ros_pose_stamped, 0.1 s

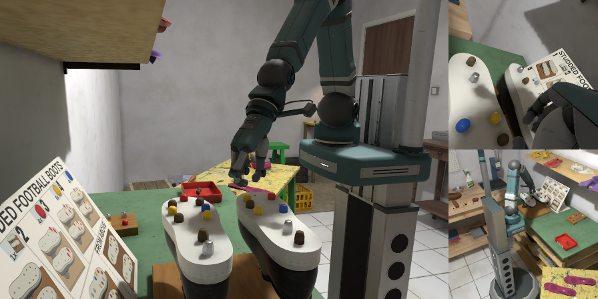R 446 314 223, 0 0 -100, 79 61 0, 12, tips 17 28 106, 17 66 108, 7 43 74. Base. Camera 638 882 409, -24 -95 -19, -97 24 1
pose: {position: {x: 0.4456, y: 0.3141, z: 0.2234}, orientation: {x: 0.442, y: 0.897, z: -0.002, w: 0.000}}
gripper: {position: 0.0120}
thumb: {thumb_x: 0.0174, thumb_y: 0.0278, thumb_z: 0.1064}
index: {index_x: 0.0173, index_y: 0.0660, index_z: 0.1079}
middle: {middle_x: 0.0065, middle_y: 0.0435, middle_z: 0.0740}
base: {forward: 0.0000, left: 0.0000, turn_left: 0.000}

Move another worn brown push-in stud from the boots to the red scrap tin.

pose: {position: {x: 0.4452, y: 0.3159, z: 0.2236}, orientation: {x: 0.442, y: 0.897, z: 0.000, w: 0.000}}
gripper: {position: 0.0117}
thumb: {thumb_x: 0.0179, thumb_y: 0.0273, thumb_z: 0.1063}
index: {index_x: 0.0172, index_y: 0.0658, index_z: 0.1079}
middle: {middle_x: 0.0065, middle_y: 0.0435, middle_z: 0.0742}
